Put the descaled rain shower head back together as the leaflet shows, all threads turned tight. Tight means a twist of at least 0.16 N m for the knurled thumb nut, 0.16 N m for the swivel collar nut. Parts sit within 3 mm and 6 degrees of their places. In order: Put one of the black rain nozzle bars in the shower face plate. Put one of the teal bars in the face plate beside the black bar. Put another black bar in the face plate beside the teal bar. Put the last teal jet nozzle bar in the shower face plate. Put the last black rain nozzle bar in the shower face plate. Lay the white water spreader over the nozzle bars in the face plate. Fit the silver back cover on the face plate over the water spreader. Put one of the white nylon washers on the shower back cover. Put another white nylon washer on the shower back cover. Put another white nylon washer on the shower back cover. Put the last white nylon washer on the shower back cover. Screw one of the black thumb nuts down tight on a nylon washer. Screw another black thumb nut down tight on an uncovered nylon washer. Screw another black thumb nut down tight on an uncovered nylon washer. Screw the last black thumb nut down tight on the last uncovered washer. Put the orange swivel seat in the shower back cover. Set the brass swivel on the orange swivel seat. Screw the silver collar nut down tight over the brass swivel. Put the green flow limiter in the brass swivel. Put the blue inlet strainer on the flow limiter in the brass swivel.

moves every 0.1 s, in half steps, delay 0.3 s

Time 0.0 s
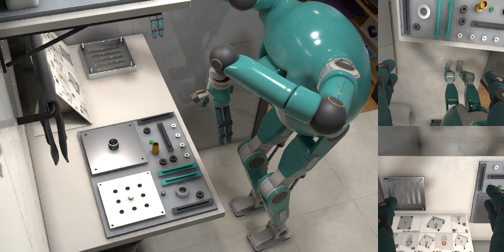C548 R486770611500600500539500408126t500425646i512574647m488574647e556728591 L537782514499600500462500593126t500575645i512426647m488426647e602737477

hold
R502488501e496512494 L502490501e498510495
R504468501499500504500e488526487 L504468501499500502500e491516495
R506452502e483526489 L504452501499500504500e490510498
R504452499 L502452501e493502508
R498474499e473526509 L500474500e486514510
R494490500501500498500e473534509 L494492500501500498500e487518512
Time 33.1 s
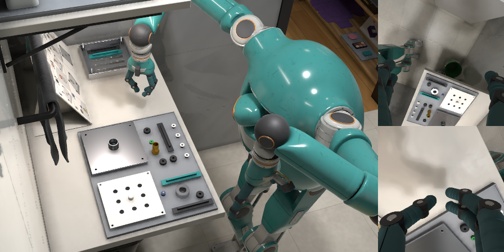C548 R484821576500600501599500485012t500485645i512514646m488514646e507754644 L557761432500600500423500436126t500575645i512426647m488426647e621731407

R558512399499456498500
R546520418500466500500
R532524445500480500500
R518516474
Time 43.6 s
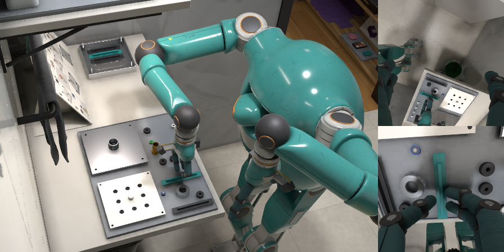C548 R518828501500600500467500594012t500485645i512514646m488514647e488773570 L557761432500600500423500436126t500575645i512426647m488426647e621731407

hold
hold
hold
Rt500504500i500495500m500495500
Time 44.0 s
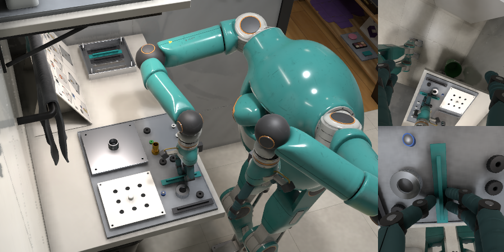C548 R519833501500600500467500594012t500485645i512514646m488514647e489777570 L557761432500600500423500436126t500575645i512426647m488426647e621731407

hold
Rt500504500m500495500
Rt500504500i500495500m500494500
Rt500499500i500498500m500499500
Rt500503498i500497498m500496498
Rt500507497i500494497m500494497
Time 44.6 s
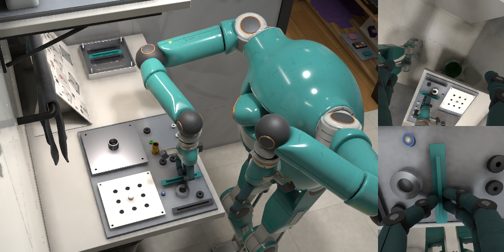C548 R519833501500600500467500594005t500488645i512510647m488510647e489777570 L557761432500600500423500436126t500575645i512426647m488426647e621731407

Rt500511495i500493496m500492496
R500494500i500494498
R500480500m500491496
R492462514501510502500
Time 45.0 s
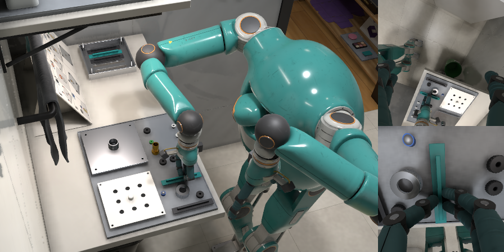C548 R519833501500600500467500594003t500489645i512509646m488509647e489777570 L557761432500600500423500436126t500575645i512426647m488426647e621731407

R481448535500528500500t500509496i500493497
R465446560500546500500
R451452585500560500500
R444464599500568500500
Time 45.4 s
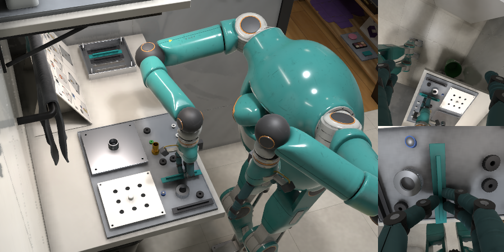C548 R519829502500600500470500595002t500490645i512509646m488510647e488775571 L557761432500600500423500436126t500575645i512426647m488426647e621731407

R441472604502572499500
R441478604502572499500
R441482604502570499500
R440486606500570500500
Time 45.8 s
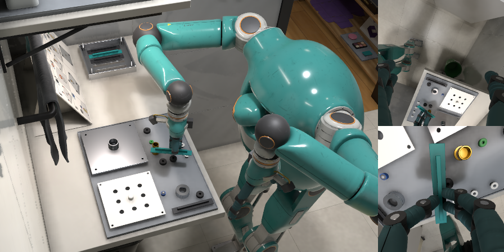C548 R508818522500600499518501598002t500489645i512508646m488510647e486768596 L557761432500600500423500436126t500575645i512426647m488426647e622731407

R440488606500570500500e540464615
R439488605502570499500e547460606
R439490605502572499500
R439490605501570502500
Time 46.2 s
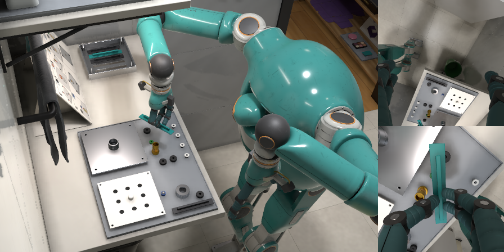C548 R495814545500600499565500576002t500489645i512508646m488510647e492762622 L557761432500600500423500436126t500575645i512426647m488426647e621731407

R440494606501570502500
R438494607503570501500
R439496605502570499500
R439500605500570500500
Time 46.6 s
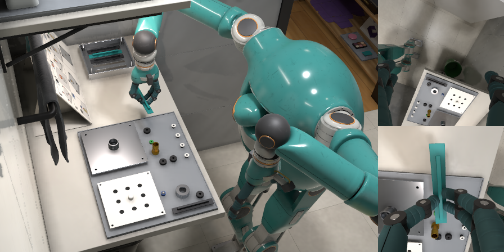C548 R483812564500600500592500539002t500489645i512508646m488510647e501756637 L557761432500600500423500436126t500575645i512426647m488426647e621731407

R438502607501570502500
R440504606501570502500
R440506606500570500500
R440512606502570499500
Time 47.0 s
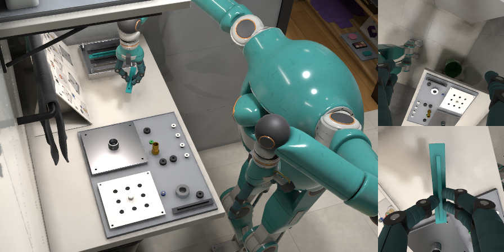C548 R470812587501600500599499487002t500489645i512508646m488510647e513749649 L557761432500600500423500436126t500575645i512426647m488426647e621731407

R441520604503570501500
R442532601503572501500
R445544596501572502500
R457554572501556502500
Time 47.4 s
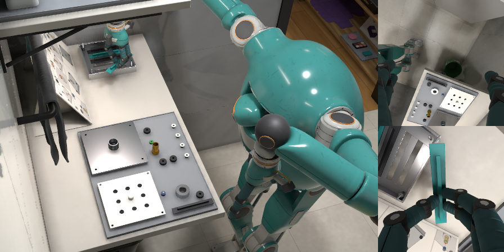C548 R455814613501600500575499434002t500489645i512508646m488510647e518747653 L557761432500600500423500436126t500575645i512426647m488426647e621731407

R474560544503534501500
R488546520503514501500
R496522506501504502500i500494497m500490495
hold
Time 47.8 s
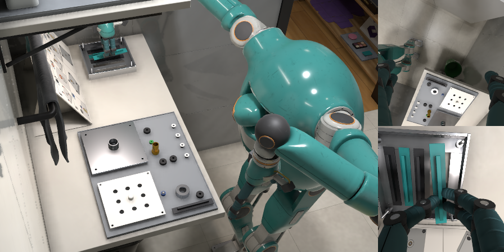C548 R446822630501600499540499408002t500489645i512508646m488510647e516751652 L557761432500600500423500436126t500575645i512426647m488426647e621731407

hold
hold
R501512497e497496497
R500524496497498499500
